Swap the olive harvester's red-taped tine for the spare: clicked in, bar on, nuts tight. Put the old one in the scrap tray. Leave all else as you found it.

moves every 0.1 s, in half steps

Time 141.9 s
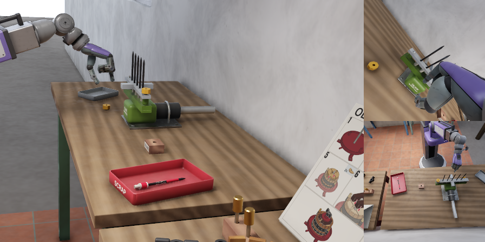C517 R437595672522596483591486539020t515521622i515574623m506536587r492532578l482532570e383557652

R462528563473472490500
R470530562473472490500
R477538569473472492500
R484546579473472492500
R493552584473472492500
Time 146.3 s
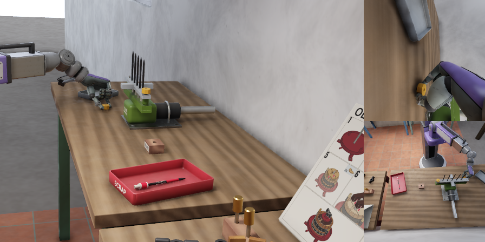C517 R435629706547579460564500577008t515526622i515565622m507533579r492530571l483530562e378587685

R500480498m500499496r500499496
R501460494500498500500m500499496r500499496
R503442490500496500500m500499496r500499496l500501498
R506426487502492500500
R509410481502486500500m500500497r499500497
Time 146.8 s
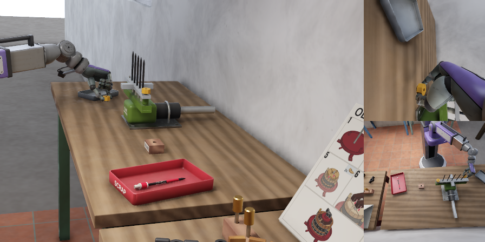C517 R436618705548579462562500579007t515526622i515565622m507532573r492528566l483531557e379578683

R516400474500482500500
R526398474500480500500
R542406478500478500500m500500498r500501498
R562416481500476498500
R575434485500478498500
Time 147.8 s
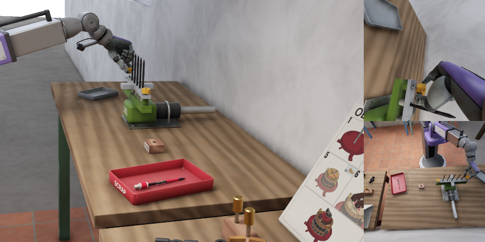C517 R457590699557579477536500593007t515526622i515565622m507532570r492529564l483531557e400555670

hold
R498500498
hold
hold
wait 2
R500504500
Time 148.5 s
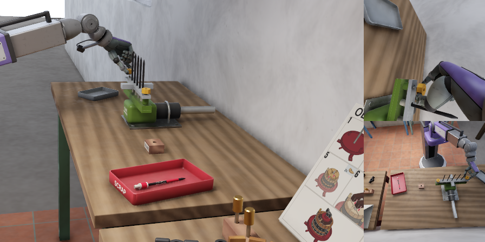C517 R457591699558578477537500593007t515526622i515565622m507532570r492529564l483531557e400555670

R502508502498500502500
R500510502
R500508500
R498504498502506498500
R498500500502516498500
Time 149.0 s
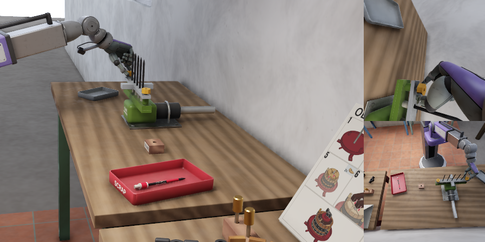C517 R457593700557579475539500592007t515527621i515565622m507532570r492529564l483531557e400557671

R500500500500526500500
R500500502500534502500
R500498502500538500500
R502498502500540500500
R502498502500542500500
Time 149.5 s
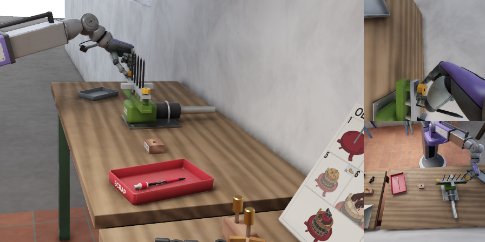C517 R457593700546579460565501576007t514526621i515565622m507532570r492529564l483531557e399557680

R502498502500542500500
R502498502498540500500
R500498502498536500500
R500500500500528500500
R500500500500518500500
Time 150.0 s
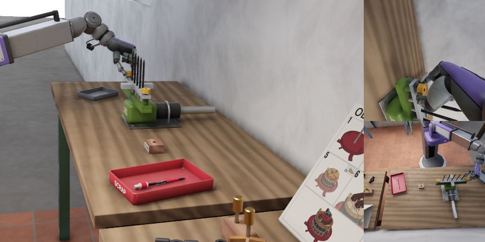C517 R457594700532579448585501553007t514526621i515565622m507532570r492529564l483531557e401557692

R498498500500510500500
Rt504515496
hold
hold
hold
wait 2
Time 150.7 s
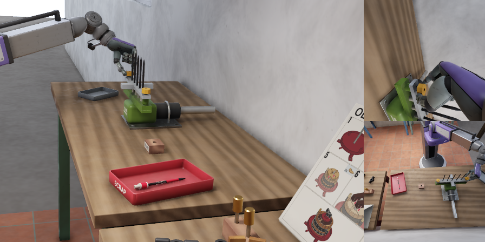C517 R457593700531579446586501551007t515526622i515565622m507532570r492529564l483531557e401557694

R496500499496500497500t501508498i501491498r500500499
R496500501492500497500t500500499i500501500r500500501l499500500
R498500502494500497500t500499500r499500500l499500500
Rr500500499l501500500
R498498498t501499500i501500500r500500499l501500500
R499498496i500501500
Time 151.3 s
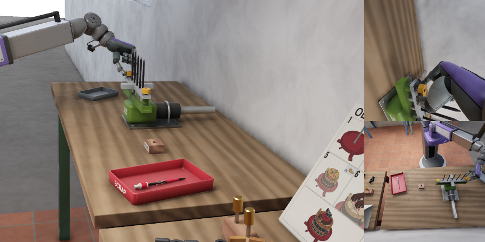C517 R457594700532576444586501551010t514524622i515567623m507532570r492529564l483531556e400558695

R494496485
R492496471
R492498458i500498500
R500500458
R527498484i501489499
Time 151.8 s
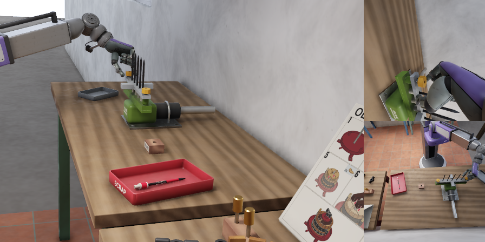C517 R457594694533576444586501551016t515524621i514578623m507532570r492529564l483531556e399558689

R548496517i502486499
R525498536m500500502r500500501l500500502
R484500538i500502500m500499506r500500503l500501505
R469500544i500505500m500502511l500501506
R477500547i499505501r500500503
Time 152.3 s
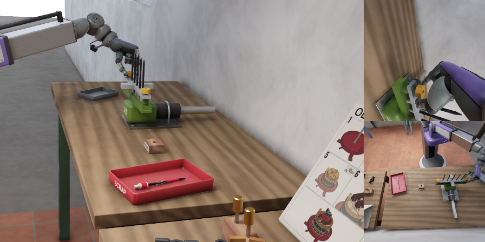C517 R459594701532576444586501551017t512517622i516567622m507532575r492529567l482531560e402558696

R463498519t504508499r499500503
R448494480t504509499r499500503l500500502
R472494457t501503500m500501503r500501503l500500502
R513498455i500501500r500501503l500500505
R528502448t499499501m500501503r500501503
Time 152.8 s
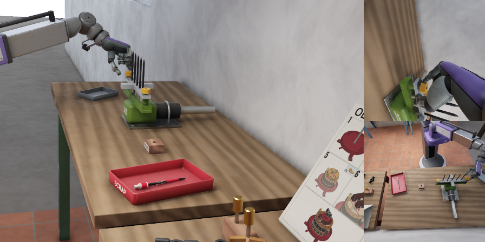C517 R453593700533576444586501551016t516525622i515577623m507534583r492530572l482532564e397558694

R523504443t499499500i500493499m499501502r500501503l500500504
R536500475i500491499r500501503l500500503
R553498514i502488499
R527498536m500500501
R484498538i500500501m500501502r499500501l501501502
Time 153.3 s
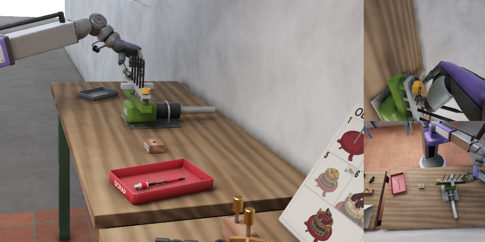C517 R463594698532576444586501551014t514523622i516568622m506535584r492531576l482531569e405558693

R469500542i499503501
R477500547t503505500
R463498519t504508499
R448494480t504510499
R472494457t501504500l500500501
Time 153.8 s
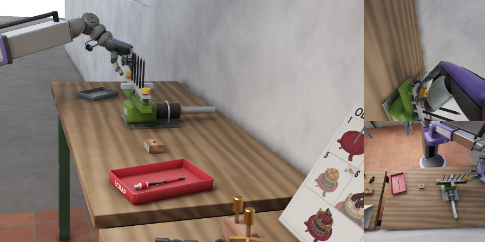C517 R453594703532576444586501551014t516525622i515571623m506536586r491531578l482532570e397558697

R512498457t499500500
R528502448t499498500
R525502443i500493499
R536498475i501491499
R551498514i501488499
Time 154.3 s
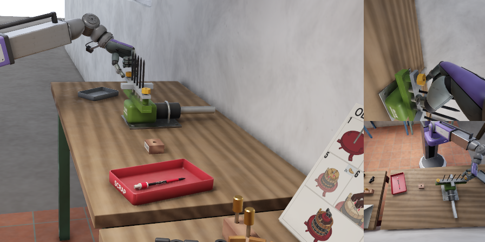C517 R458594694532576444586501551016t515524622i515573623m506536586r491531578l481532570e401558689

R527498534i500496500
R486500538i500501500r500501500
R471500544
R475500547i500502500
R461498518t504508499
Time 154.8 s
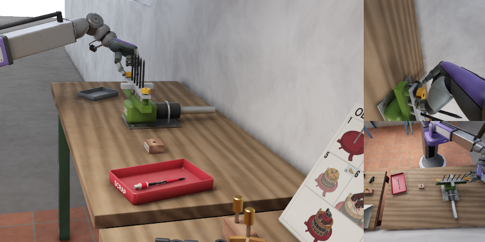C517 R458594704532576444586501551021t513517623i515570622m506536586r491532578l481532570e402558699

R448494480t503510499r500499500
R472494459t501504500
R514498460t499500500
R538502461t499498500
R538502463i499493500
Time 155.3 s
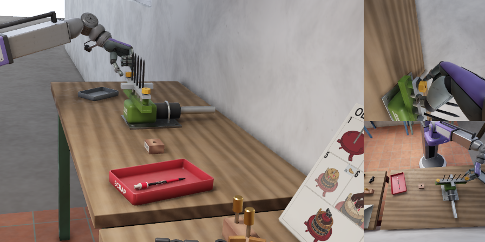C517 R456594698533576444586501551016t515525622i515576623m506536586r491531578l481532570e399558693

R522500477t500499500i500494500
hold
Ri500499500
Ri500501500
hold
R510498501
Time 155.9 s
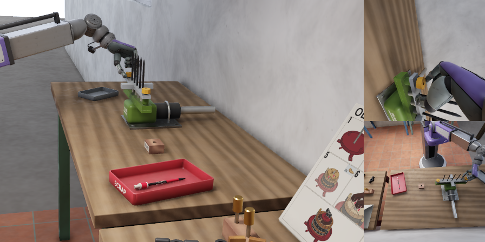C517 R459594695532576444586501551015t515524622i515570623m506536586r491531578l481532570e401558691

R532496505
R526496514
R492498523
R470500536
R474502549
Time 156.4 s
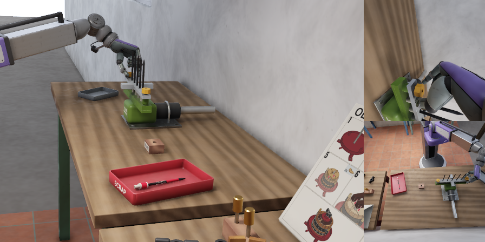C517 R460594700532576444586501551020t512519623i515571623m506536586r491531578l481532570e403558695

R470500538t503506499
R450496498t504511499
R457494465
R494496457t501501500
R525500455t500499500
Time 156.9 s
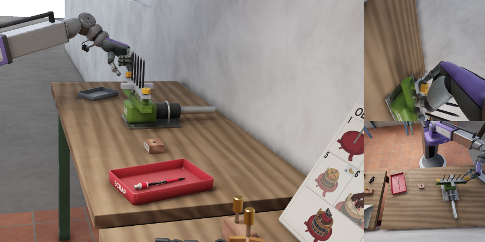C517 R453594701533576444586500551016t516526622i516576623m506536586r491531578l481532570e396558695

R525504441
R527502458i500491500
R547498497i501488499
R544496529i501489499
R505498537i500498500
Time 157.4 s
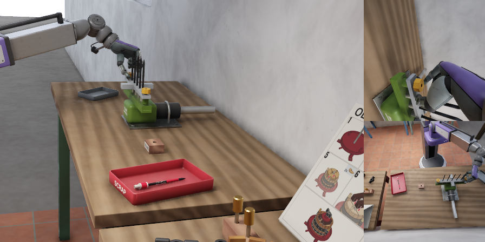C517 R462594696532576444586501551013t515524622i515568622m506536586r491531578l481532570e405558692

R474500541i500503500
R474502551
R470500536
R450496497t504510499
R457494465t502507499
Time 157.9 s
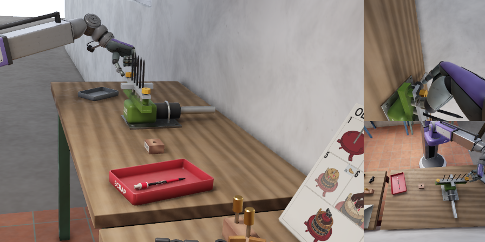C517 R454595704532576444586501551015t515523622i515570622m506536586r491531578l481532570e398559698

R496496459t500501500
R525500455
R525502441
R529500456i499492500
R549496495i500489500
